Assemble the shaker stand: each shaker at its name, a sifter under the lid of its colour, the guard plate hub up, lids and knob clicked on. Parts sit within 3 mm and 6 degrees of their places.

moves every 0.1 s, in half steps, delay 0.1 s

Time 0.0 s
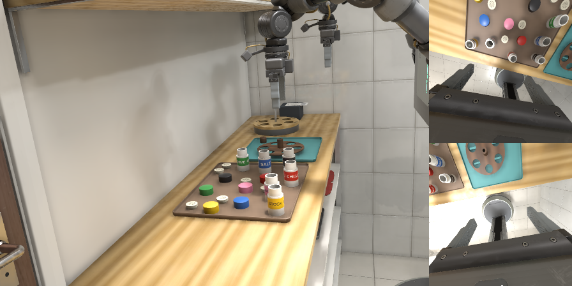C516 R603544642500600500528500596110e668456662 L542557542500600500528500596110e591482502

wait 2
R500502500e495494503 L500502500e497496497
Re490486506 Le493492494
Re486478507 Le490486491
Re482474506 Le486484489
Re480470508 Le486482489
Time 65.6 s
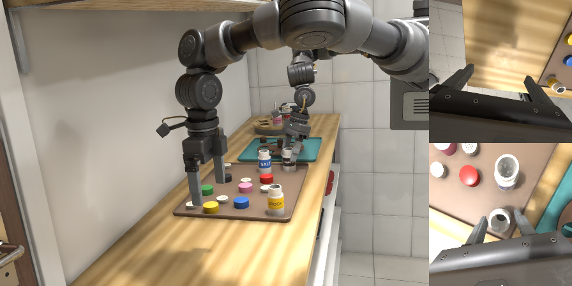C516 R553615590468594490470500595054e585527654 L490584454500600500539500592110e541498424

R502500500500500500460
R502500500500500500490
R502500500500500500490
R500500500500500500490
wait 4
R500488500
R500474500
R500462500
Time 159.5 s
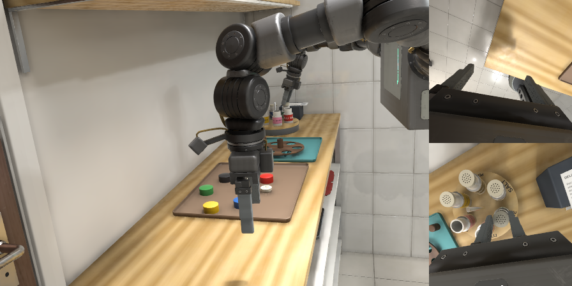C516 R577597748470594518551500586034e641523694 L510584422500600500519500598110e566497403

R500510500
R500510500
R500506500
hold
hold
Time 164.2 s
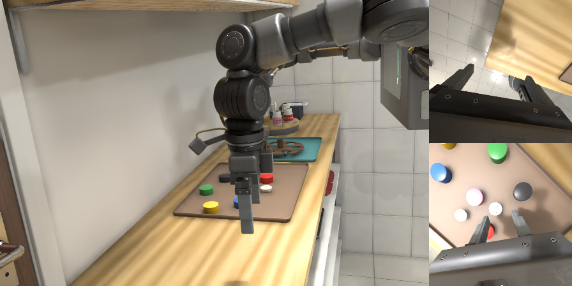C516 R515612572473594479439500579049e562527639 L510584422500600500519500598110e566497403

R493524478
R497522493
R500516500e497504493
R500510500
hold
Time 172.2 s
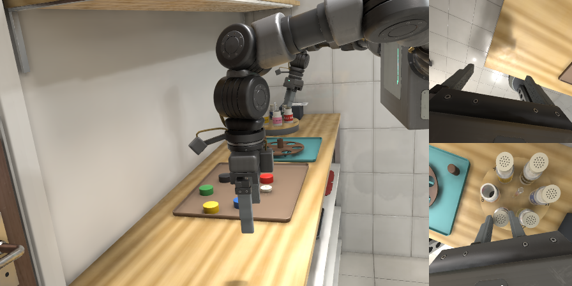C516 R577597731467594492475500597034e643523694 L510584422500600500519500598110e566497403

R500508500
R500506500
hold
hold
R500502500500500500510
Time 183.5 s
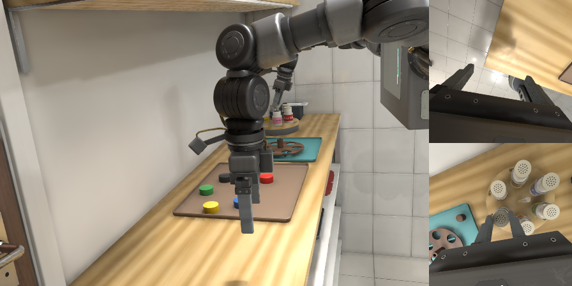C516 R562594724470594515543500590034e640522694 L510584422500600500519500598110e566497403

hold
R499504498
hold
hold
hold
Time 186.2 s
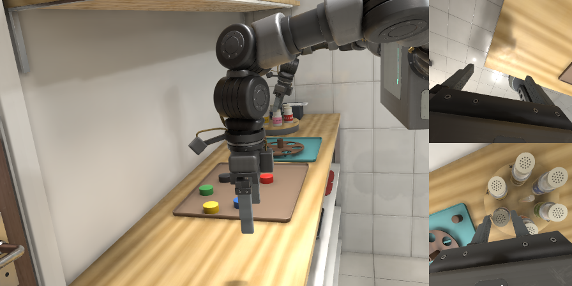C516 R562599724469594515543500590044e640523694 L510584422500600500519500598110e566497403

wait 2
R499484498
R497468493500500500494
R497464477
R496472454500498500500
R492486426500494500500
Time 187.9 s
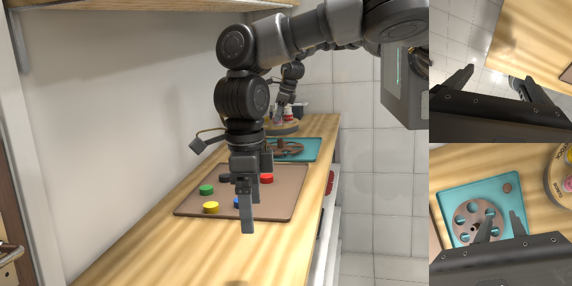C516 R556600671468594511532500595038e630521692 L510584422500600500519500598110e566497403

R491520408500494500500
R492526426500494500500
R496530448
R498528473498498500500
R500522492
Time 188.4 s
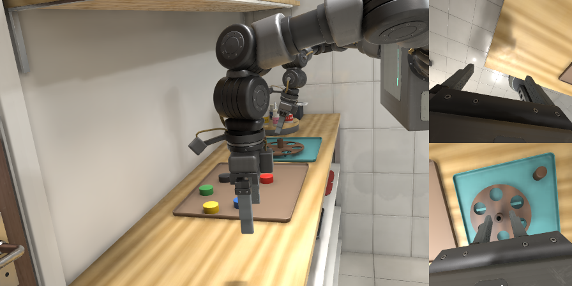C516 R554606650467594510528499596038e613522687 L510584422500600500519500598110e566497403

R500514500
R500510500
hold
hold
hold
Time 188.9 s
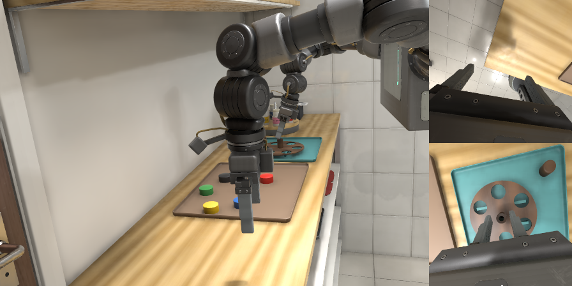C516 R554610649467594509527500596038e612524687 L510584422500600500519500598110e566497403

hold
hold
R500508500
R500518500
R502532500
R502542500
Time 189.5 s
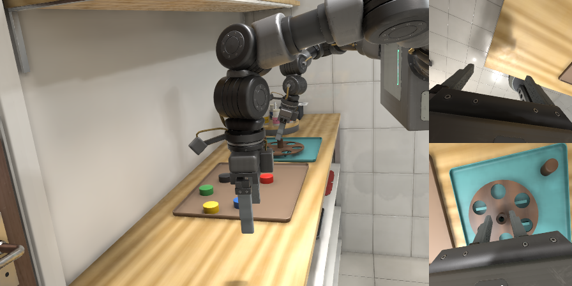C516 R554612648467594509527500596038e612525687 L510584422500600500519500598110e566497403

R502536500
R500524500
R500512500
R500506500
hold
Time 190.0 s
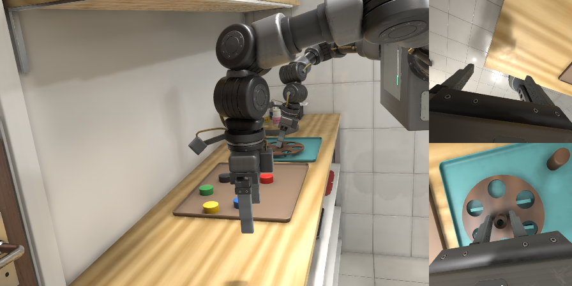C516 R554619649467594509527500596038e611529686 L510584422500600500519500598110e566497403

R502502500
R502502500500500500462
hold
hold
hold
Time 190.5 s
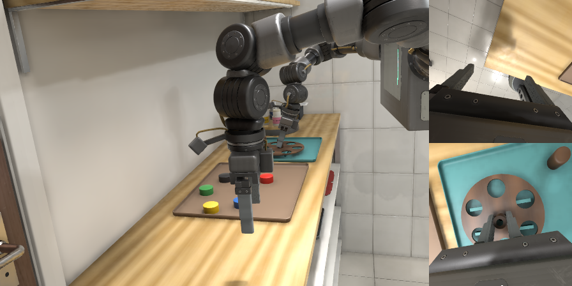C516 R554620649467594509527500596024e611530687 L510584422500600500519500598110e566497403

hold
hold
R501482504e504486499
R501464515e513472507
R503452540500502500500
R507448565500506500500
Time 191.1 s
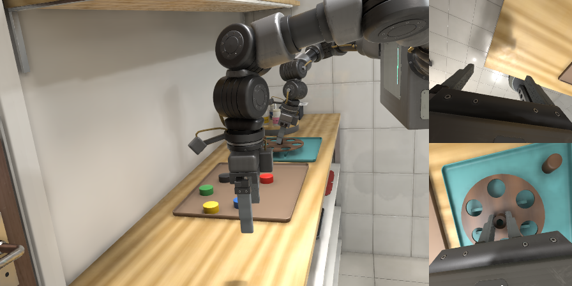C516 R554615651467594509527500596023e612527687 L510584422500600500519500598110e565497403

R508444588500508500500
R510444601500506500500
R509444603500506500500
R509442603502508500500
R509442603502508500500
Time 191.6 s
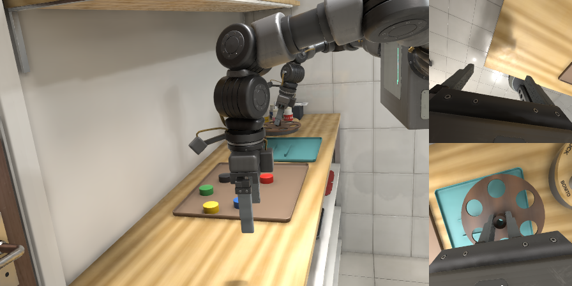C516 R556601674468594511533500595023e630522692 L510584422500600500519500598110e566497403

R509444603500508500500
R510448607500508500500
R510454609502508500500
R509462611502508500500
R509468611502508500500e502486499
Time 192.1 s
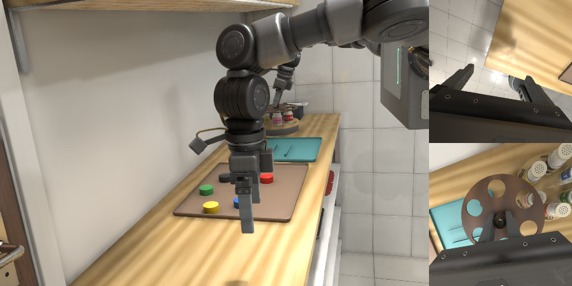C516 R559588701468594513539500592023e640521694 L510584422500600500519500598110e566497403

R510474615502508500500
R508480615502508500500
R509488611502510499500
R508492600502508499500
R506502579502506499500
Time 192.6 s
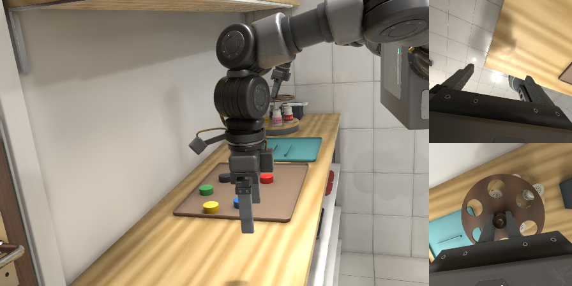C516 R562583730469594515545501589023e638518693 L510584422500600500519500598110e566497403

R505512557502504500500
R503518531
R499520512
R500516502
R500510500
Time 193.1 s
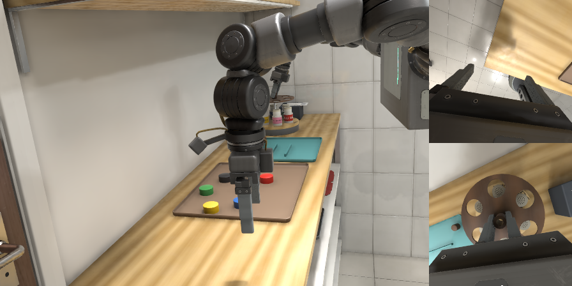C516 R562586740470594516547500588023e631518692 L510584422500600500519500598110e566497403

R500506500
R500504500
hold
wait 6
R500502500500502500500
R500504500
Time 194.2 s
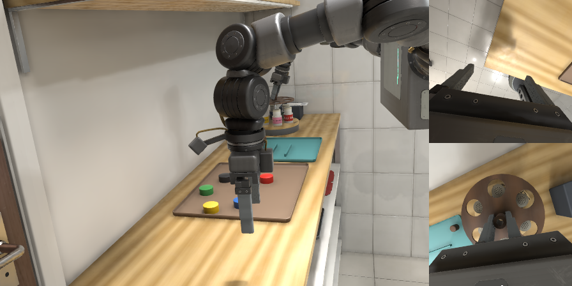C516 R562587741470594516547500588023e631519692 L510584422500600500519500598110e566497403

R500506498
R500506498
R500508500
R500510500
hold
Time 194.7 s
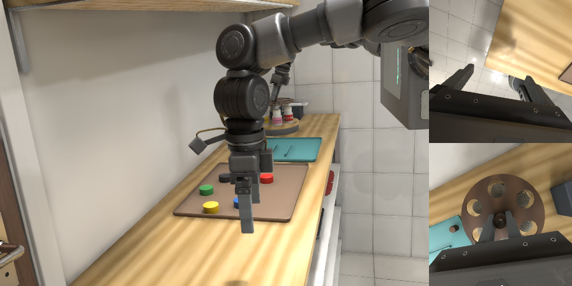C516 R562589741470594517548500588023e632520692 L510584422500600500519500598110e566497403

hold
hold
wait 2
R502512500
R502522500
R500528500
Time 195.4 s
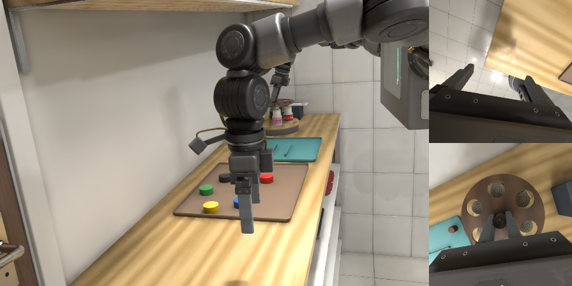C516 R562591740470594517548500588023e632521692 L510584422500600500519500598110e566497403

R500528500
R500528500
R500528500
R500528500
R500526500
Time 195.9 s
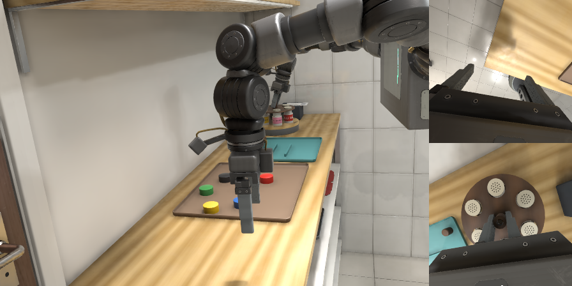C516 R562598741470594516548500588023e631524693 L510584422500600500519500598110e566497403

R500518500
R500508498
hold
hold
hold
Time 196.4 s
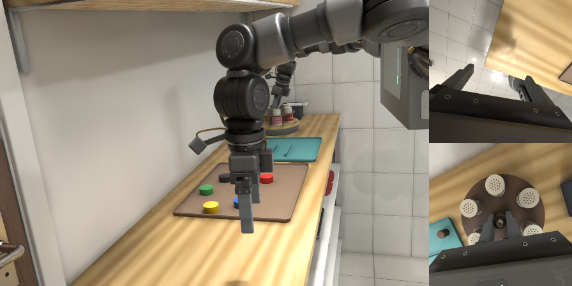C516 R562602740470594517548500588023e631525693 L510584422500600500519500598110e566497403

hold
R500500502500500500510
R500500502500500500509
hold
hold
hold
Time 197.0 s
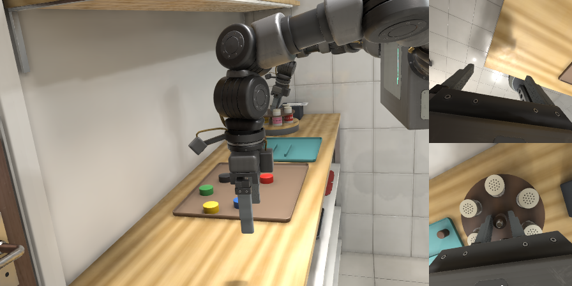C516 R562602741470594516548500588032e631525693 L510584422500600500519500598110e566497403

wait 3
R502480500e504486501
R502460499e506476499
R500436498
R497428493500500500527
R491436477500498500500
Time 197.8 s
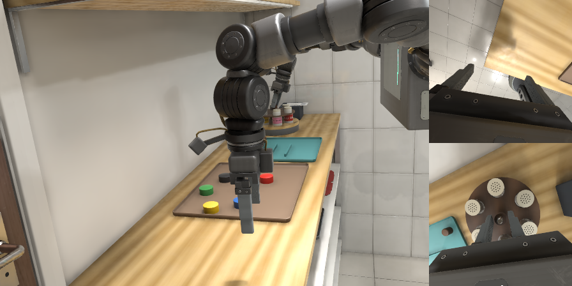C516 R563595741470594517548500588032e632521693 L510584422500600500519500598110e566497403

R483460457500494498500
R471484432500492500500
R462502409500490500500
R458512396500488500500
R457516392498486500500
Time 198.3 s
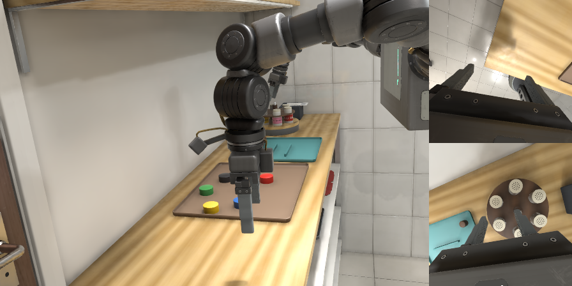C516 R557586727469594515543500590059e634519693 L510584422500600500519500598110e566497403

R457518394498486500500
R457520394498488500500e468498495
R456520395500488500500e465492492
R457520394500486500500
R457518394498486500500
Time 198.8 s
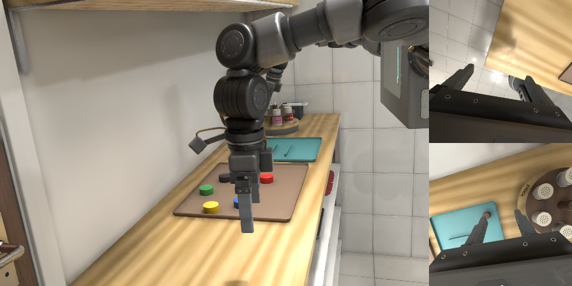C516 R546591700468594512533499594059e628519692 L510584422500600500519500598110e565497403

R455516391498486501500
R459520394498488500500
R458518396500488500500
R457518394500486500500e431496472
R457518394500486502500
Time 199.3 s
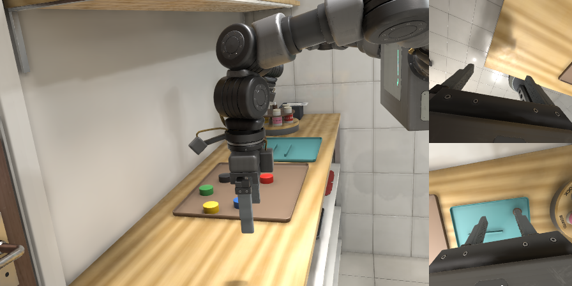C516 R535596673467594508522499597059e614519687 L510584422500600500519500598110e566497403

R459518394498488500500
R457518394498488500500
R457518394500486500500
R457518394500486500500e426506448
R459518394500488500500e427500442
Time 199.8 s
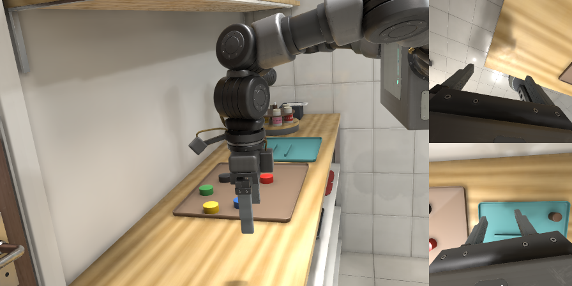C516 R524601645466594504511500599059e594520677 L510584422500600500519500598110e566497403

R459518394500488502500
R459518394500488500500
R457516394500488500500
R458518396500486500500
R459520394500486502500e444510423
